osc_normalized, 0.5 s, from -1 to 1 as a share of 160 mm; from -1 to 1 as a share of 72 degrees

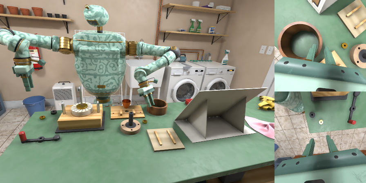R 426 -343 194, 0 0 -100, 98 20 0, 40. L 415 328 67, 38 33 -87, 66 -75 0, 28. Base. Camera 1195 81 493, -90 18 -39, 17 98 6

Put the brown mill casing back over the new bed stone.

[0.000, 0.000, 0.000, 0.000, 0.000, 0.000, 0.27, 0.045, 0.042, -0.107, 0.000, 0.000, 0.000, 0.49, 0.000, 0.000, 0.000]
